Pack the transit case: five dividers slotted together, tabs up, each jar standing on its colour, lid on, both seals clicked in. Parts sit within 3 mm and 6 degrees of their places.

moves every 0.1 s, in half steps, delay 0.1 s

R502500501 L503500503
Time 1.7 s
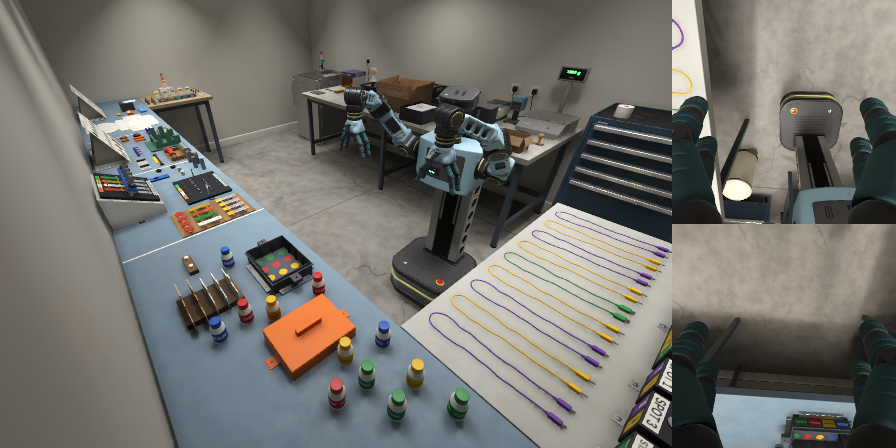C535 R514627567500600500569500428112t519434631i519566631m481566631r481434631e547599631 L580625484500600500430500572112t519566631i519434631m481434631r481566631e639606517

R502496501 L504496501
R502488501e499492496 L504490501e496494501
R501478502e499480498 L502480501e496482501
R503466503e499466498 L501466502e498466499
R503454503e499454498 L503454503e498456499
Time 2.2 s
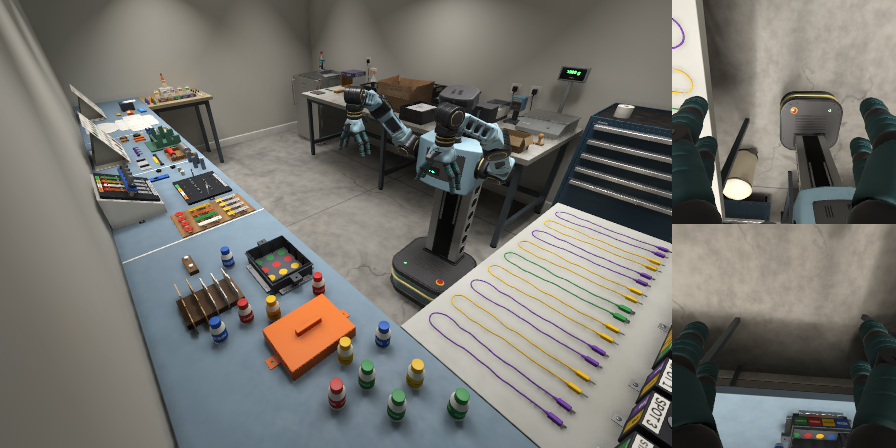C535 R514626567500600500569500428112t519434631i519566631m481566631r481434631e547598631 L580624484500600500430500572112t519566631i519434631m481434631r481566631e639605517

R504442501e500448494 L503442503e491452503
R502432501e501446490 L504432501e481448513
R502432501e501444490 L502432501e481446513
R501434502e500444492 L502434501e486444512
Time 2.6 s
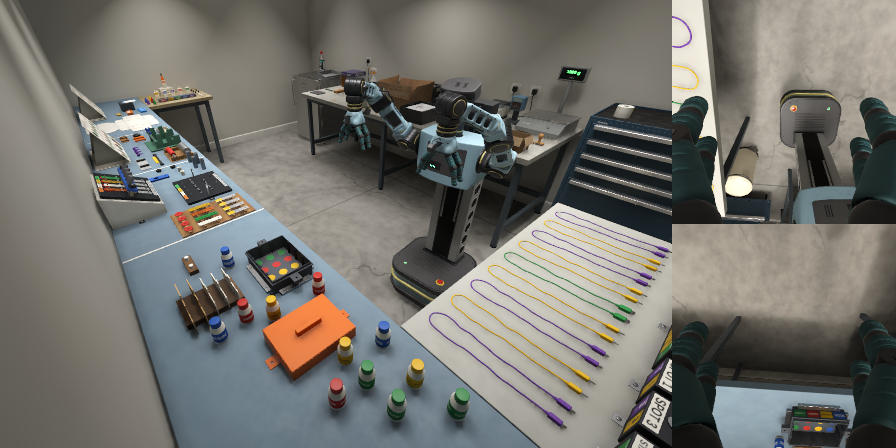C535 R514617567500600500569500428112t519434631i519566631m481566631r481434631e547590631 L580616484500600500430500572112t519566631i519434631m481434631r481566631e638598518

R501438502e500444494 L501438502e492444506
R502440501e499444496 L503442503e496444501
R502440501e499444496 L503442503e496444501
R504444501e499444498 L504444501e499446496
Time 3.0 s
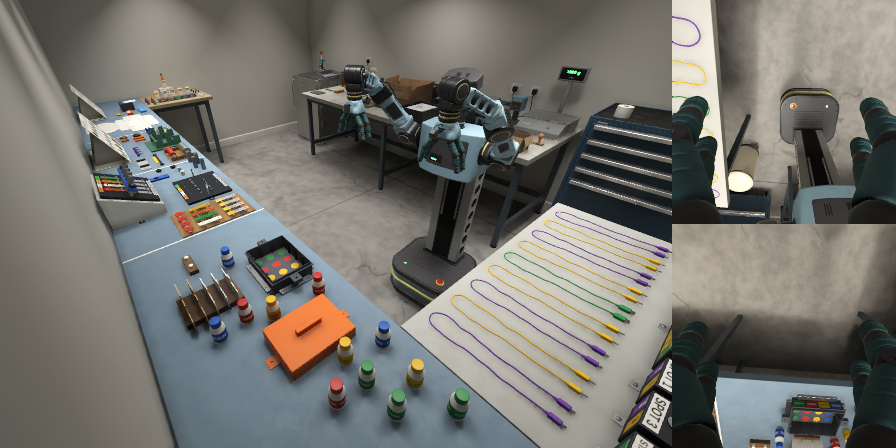C535 R514607567500600500569500428112t519434631i519566631m481566631r481434631e547581630 L580605484500600500430500572112t519566631i519434631m481434631r481566631e637588519

R504444501e499444498 L504444501e499446498
R504442501e499444496 L504442501e496446499
R502440501e500444494 L503440503e493446502
R501442502e499444496 L503442503e496446499
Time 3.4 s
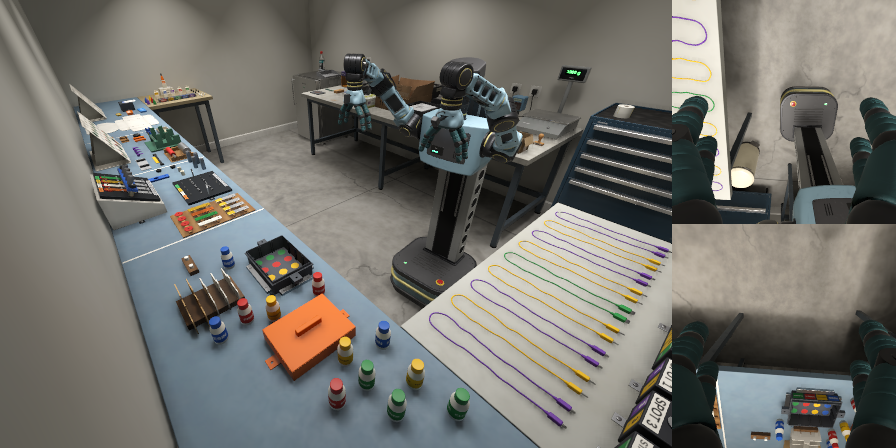C535 R514598567500600500569500428112t519434631i519566631m481566631r481434631e547571630 L580596484500600500430500572112t519566631i519434631m481434631r481566631e637579519

R501444502e499444496 L503444503e496446499
R501444502e499446496 L504446501e496448499
R504442501e499446496 L504444501e494448500
R504442501e499446496 L504444501e496448499
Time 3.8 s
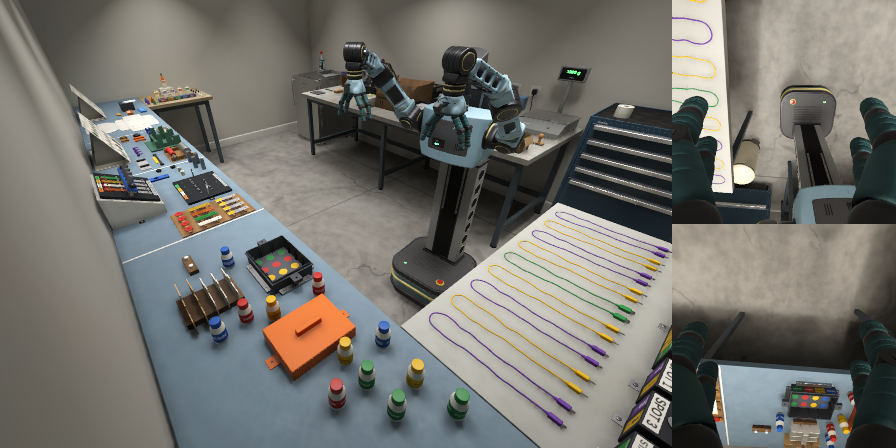C535 R514589567500600500569500428112t519434631i519566631m481566631r481434631e547562630 L580587484500600500430500572112t519566631i519434631m481434631r481566631e637569519

R504442501e499446496 L503444503e496448499
R501444502e499446496 L503444503e496448499
R501444502e499446496 L503444503e496448499
R502444501e499446496 L503444503e496448499
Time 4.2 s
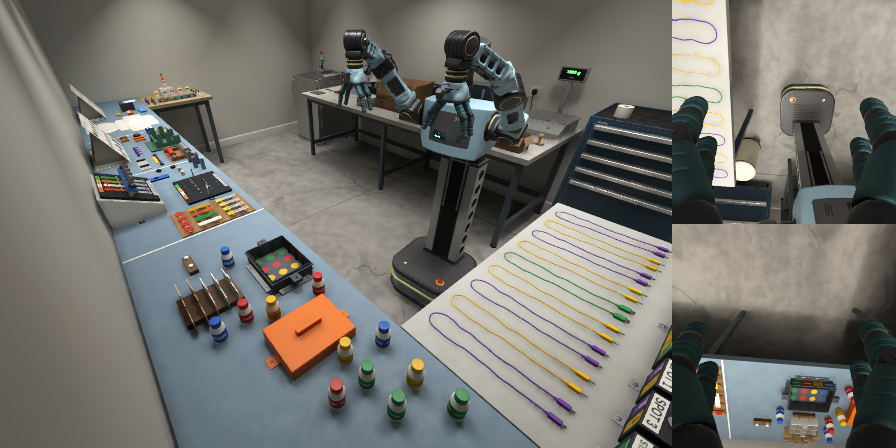C535 R514579567500600500569500428112t519434631i519566631m481566631r481434631e548553630 L580578484500600500430500572112t519566631i519434631m481434631r481566631e637560519

R504444501e499446498 L503446503e497448497
R504450501e496446499 L504452501e503450490
R504460501e495450503 L504460501e510452486
R501472502e496464501 L504472501e507464490
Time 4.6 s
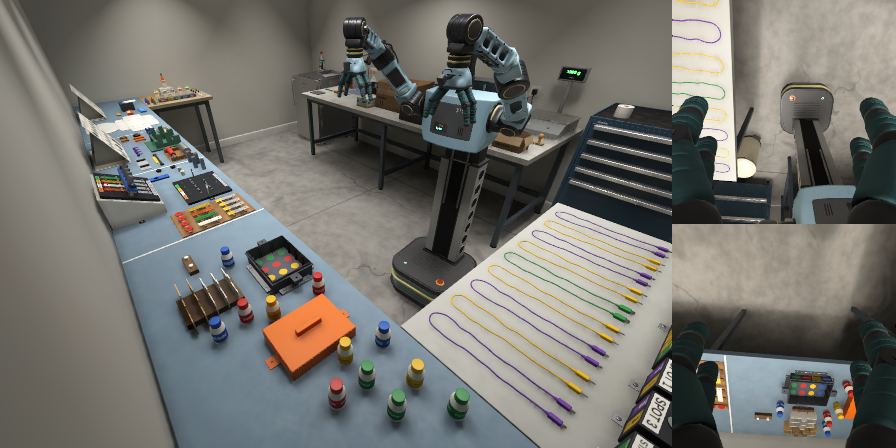C535 R514570567500600500569500428112t519434631i519566631m481566631r481434631e547542631 L580568484500600500430500572112t519566631i519434631m481434631r481566631e638549518

hold
R501492502
hold
hold
